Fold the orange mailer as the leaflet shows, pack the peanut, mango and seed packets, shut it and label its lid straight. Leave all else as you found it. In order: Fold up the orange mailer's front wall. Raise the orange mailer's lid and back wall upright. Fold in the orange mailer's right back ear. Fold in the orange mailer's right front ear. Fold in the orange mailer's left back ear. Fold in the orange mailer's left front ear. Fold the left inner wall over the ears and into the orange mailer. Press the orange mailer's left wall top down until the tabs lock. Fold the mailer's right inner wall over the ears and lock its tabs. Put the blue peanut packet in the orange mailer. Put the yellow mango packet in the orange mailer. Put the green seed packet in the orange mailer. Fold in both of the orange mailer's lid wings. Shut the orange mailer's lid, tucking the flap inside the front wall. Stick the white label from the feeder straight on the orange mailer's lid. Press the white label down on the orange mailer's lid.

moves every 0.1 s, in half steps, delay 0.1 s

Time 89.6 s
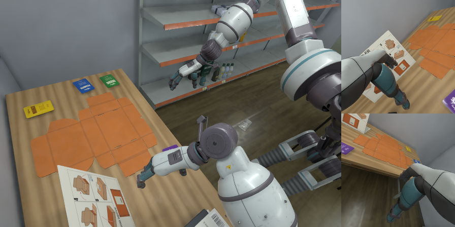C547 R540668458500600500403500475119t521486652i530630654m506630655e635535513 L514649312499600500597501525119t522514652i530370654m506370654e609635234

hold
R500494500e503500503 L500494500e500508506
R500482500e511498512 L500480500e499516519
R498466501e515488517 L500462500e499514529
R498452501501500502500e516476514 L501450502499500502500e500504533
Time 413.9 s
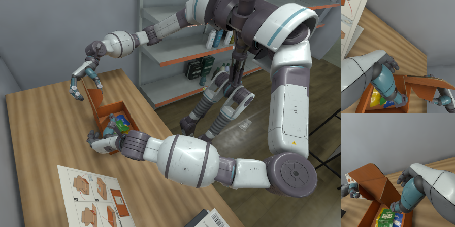C547 R422659412550550429417504444069t521513653i530602654m506602654e485643556 L448659363464524590563434542090t521504651i530392655m506394654e598616304

R476478533508500506500 L501508498522488488500t501502501
R481452505513500511500 L502506499520488489500t500498501
R484424477521500517500 L503506497518488491500t500494502
R482402463526502522500 L503508497516488492500t500491502
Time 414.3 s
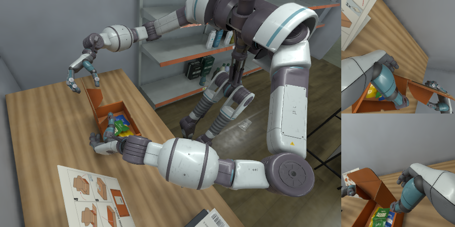C547 R416653419547557433417503444069t521513653i530602654m506602654e480634559 L448660363457512590551422535101t522509651i530387655m506388654e600618305

R481392459529502525500 L503510497516488492500t500490501
R481390459530502527500 L502508499515488494500t501490501
R481392457530500527500 L502508499513486495500t501492501
R484396453530500527500 L504508501513486495500t500494501
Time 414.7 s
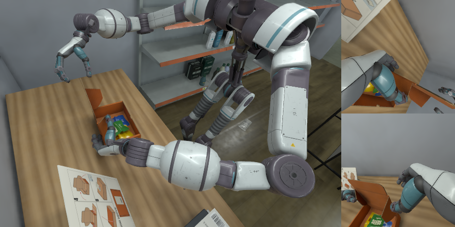C547 R412631410535577447416500445069t521513653i530602654m506602654e465622549 L449661362450504586544415530091t522498653i530387655m506388654e602620305

R494416436529502525500 L504508499511490493500e505496497
R505442414529502525500 L504508499509494494500e501494496
R517476398527500524500 L499504498508496492500e498494499
R525500390524500521500 L499506498506498492500m499500500
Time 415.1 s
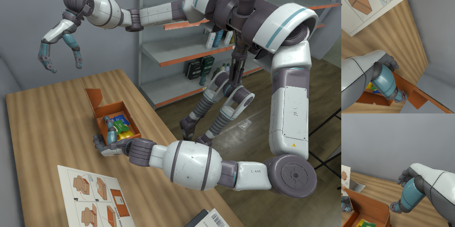C547 R410616399521590463416497446069t521513653i530602654m506602654e455616533 L449662362444500583540412526088t521495653i530387655m506387654e603620305

R531514389522500519500 L500506500504500493500t501499500
R533518388520500520500 L502508501504500493500
R533516388520500520500e489484377 L500504500504500493500t501500500
R533518386522500519500e493478376 L500504500504500493500m499500500
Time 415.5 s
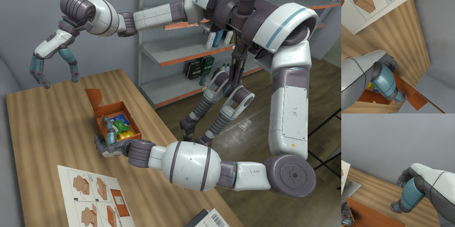C547 R415618376508597478417495445069t521513653i530602654m506602654e450613507 L449664362444499583535409523088t521496653i530387655m506387654e602620305

R531518387522500519500e500478372 L500504500504500493500
R531520395519500518500e508480380 L500506500504500493500t502500500
R520512433511500512500 L500502500m498500501
R508506475503500505500
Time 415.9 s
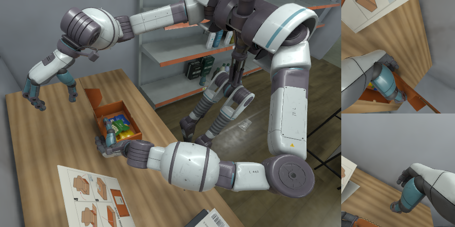C547 R420621353495600494417493444069t521513653i530602654m506602654e449608480 L449665362443499582531407520089t521496653i530387655m506387654e601620305

R501504502
Lm499500500
hold
Lm500500499
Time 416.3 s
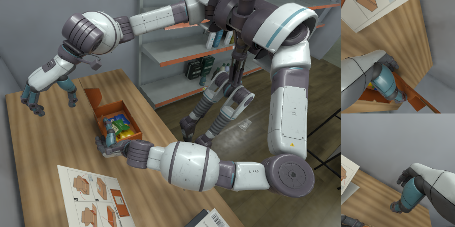C547 R421621351493600495417492444069t521513653i530602654m506602654e449608477 L449665362444500583530407520089t521497653i530387655m505387655e601619305

R501504496
R499504496 L499500498
R499504498
hold
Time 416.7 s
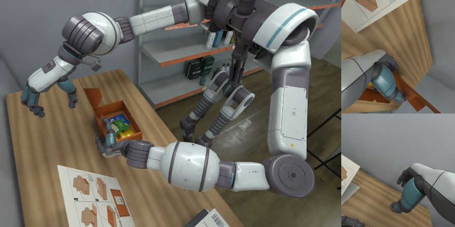C547 R421622350493600495418492444069t521513653i530602654m506602654e449608477 L449665362444500583530407520089t521497653i530387655m505387654e601619305

Lm501501500
hold
Lt502500501
hold
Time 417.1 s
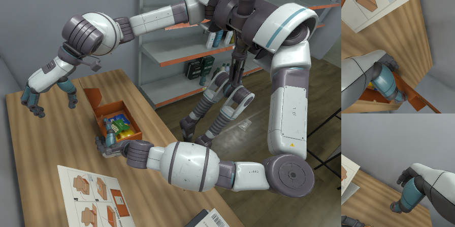C547 R421622350493600495418492444069t521513653i530602654m506602654e450608477 L449665362444500583530407520089t521497653i530387655m506387654e601619305

hold
Lt501501500i500499500
R500506500 Lt500498500i500501500
R502532501 Lt500494500i500504500m500503500
R506552507 Lt500491500i500506500m500504500
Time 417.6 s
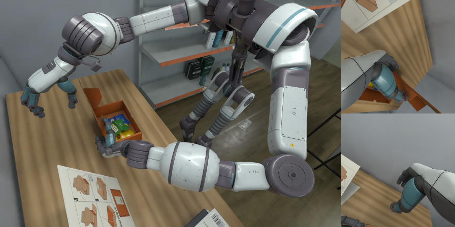C547 R421622350493600495418492444069t521513653i530602654m506602654e450608477 L449665362444499583530407520090t522497654i530387655m506387654e601620305

R516540512 Li500505500
R528512522 Lt501496500i500502500m499502500
R546492534e496504526 Lt501500500i500499500m499501500
R561488542501500498500e495502530 Lt501502500i500497500
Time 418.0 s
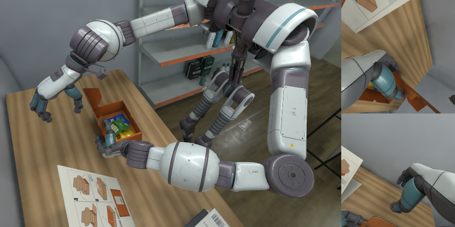C547 R424629352493600495418491444069t521513653i530602654m506602654e451613480 L449665362444500583530407520080t521491654i530393655m506389654e601619305

R561488542503500495500 Lt501503500m500499500
R555496537505500495500 Li500498500
R550506533508500492500 Lt501502500i500498500
R545514530510500489500 L499500498t503502500
